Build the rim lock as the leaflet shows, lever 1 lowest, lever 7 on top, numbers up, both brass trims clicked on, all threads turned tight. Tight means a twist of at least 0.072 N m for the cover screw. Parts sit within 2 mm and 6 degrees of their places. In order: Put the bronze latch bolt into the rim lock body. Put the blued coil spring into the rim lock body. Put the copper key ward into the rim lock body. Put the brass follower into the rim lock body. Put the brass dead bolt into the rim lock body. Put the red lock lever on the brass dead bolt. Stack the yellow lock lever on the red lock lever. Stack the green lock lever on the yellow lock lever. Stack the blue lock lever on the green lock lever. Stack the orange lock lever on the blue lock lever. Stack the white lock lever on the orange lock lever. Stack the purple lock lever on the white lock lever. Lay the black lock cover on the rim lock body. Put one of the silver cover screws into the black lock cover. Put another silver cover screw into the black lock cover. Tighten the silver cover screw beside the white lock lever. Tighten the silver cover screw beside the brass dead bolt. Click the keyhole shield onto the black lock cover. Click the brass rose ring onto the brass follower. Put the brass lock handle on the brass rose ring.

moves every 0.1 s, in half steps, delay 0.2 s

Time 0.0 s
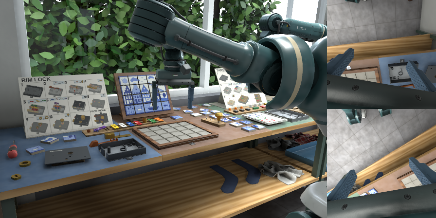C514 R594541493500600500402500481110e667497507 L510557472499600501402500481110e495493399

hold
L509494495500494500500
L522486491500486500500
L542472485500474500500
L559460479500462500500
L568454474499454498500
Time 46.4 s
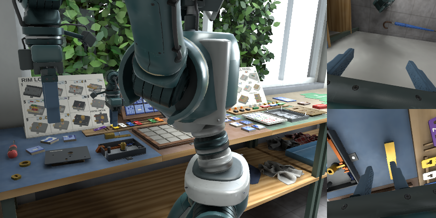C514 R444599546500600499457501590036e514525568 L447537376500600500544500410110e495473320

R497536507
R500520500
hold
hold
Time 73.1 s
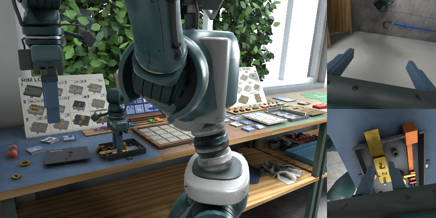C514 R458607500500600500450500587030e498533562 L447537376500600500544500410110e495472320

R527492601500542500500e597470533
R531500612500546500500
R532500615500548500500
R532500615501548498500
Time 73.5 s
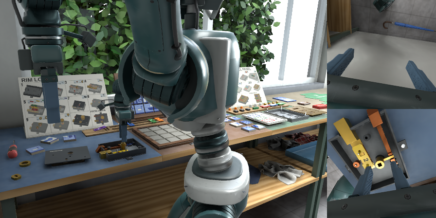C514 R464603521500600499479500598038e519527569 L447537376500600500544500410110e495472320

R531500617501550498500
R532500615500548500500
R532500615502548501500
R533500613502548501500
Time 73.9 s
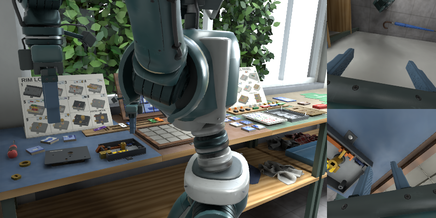C514 R470603543500600499512501599038e539523569 L447537376500600500544500410110e495472320

R532500615500548500500
R530500614500548500500
R530500614500548500500
R531500617500548500500
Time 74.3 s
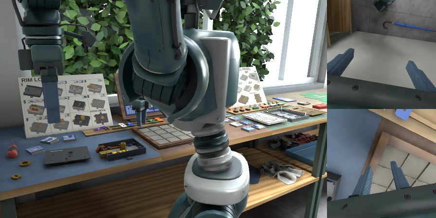C514 R478603571500600499550501586038e548520567 L447537376500600500544500410110e495472320

R531500612501546498500
R528502604503544499500
R523506591502540501500
R517516563500526500500
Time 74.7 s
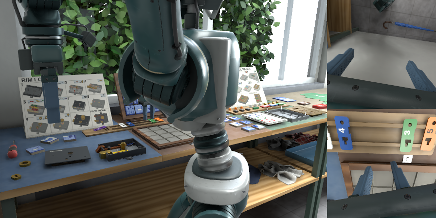C514 R485603593500600499575500566038e549519567 L447537376500600500544500410110e495472320

R508524530500512500500
R502518510
hold
R500500500
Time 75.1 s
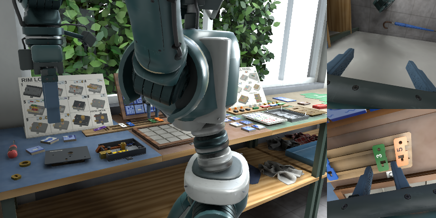C514 R488607605500600499585501552038e546521568 L447537376500600500544500410110e495472320

hold
R500502500
R502510496503500499500
R503518495
R503518495
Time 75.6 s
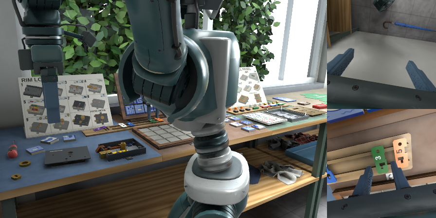C514 R488607605500600500585500553038e546521568 L447537376500600500544500410110e495472320

R499516497
R500510500
R500504500
hold
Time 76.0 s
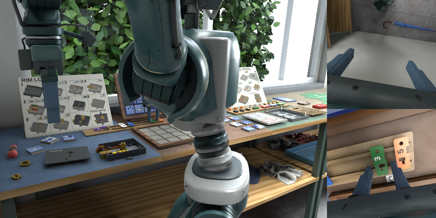C514 R488611604500600501585500553038e545521568 L447537376500600500544500410110e495472320

R500500500500502500462
hold
hold
hold
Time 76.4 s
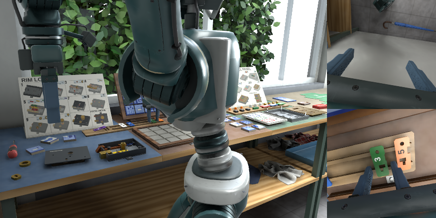C514 R488611604500600501586500552030e545521568 L447537376500600500544500410110e495472320

hold
hold
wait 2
R500482500
R499466497500496500500
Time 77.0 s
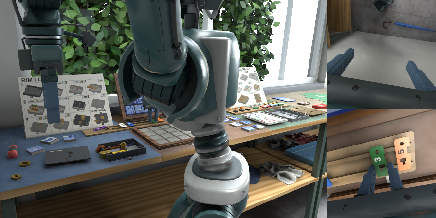C514 R488611604500600501586500552025e545521568 L447537376500600500544500410110e495472320

R497462488500484500500
R495468478500472500500
R491480467500458500500
R488492459500448500500
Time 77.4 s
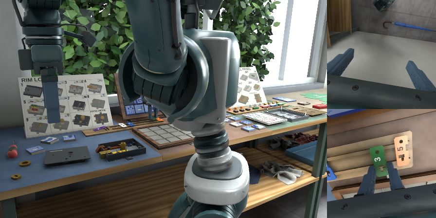C514 R488605602500600501581499559025e548519567 L447537376500600500544500410110e495472320

R489498457500446500500
R487500456500444500500
R487500458498444499500
R487500456498444499500
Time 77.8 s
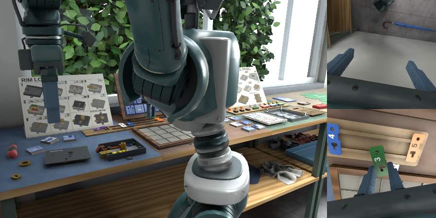C514 R485603592499600501548499588025e550519567 L447537376500600500544500410110e495472320

R487500456500444500500
R487500456500444500500
R487500456498444499500
R487502456498444499500
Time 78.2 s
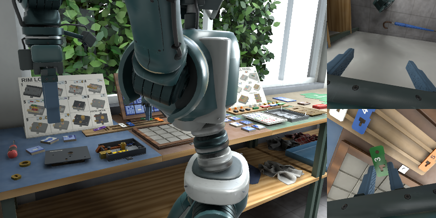C514 R483603584500600501512499599025e550518567 L447537376500600500544500410110e495472320

R487502456500446500500
R487500456500444500500
R487498456500444500500
R487500456500444500500
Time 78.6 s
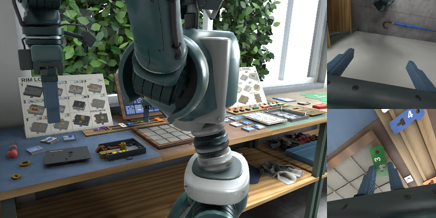C514 R480603574500600500470500595025e549519567 L447537376500600500544500410110e495472320

R489500457498444499500
R489500457498444499500
R487500456500446500500
R487500456500446500500
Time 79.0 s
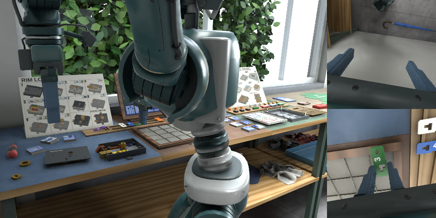C514 R477603564500600500429500570025e546520568 L447537376500600500544500410110e495472320

R487500456500444500500
R487500456500444500500
R487500456500444500500
R487500456498444499500
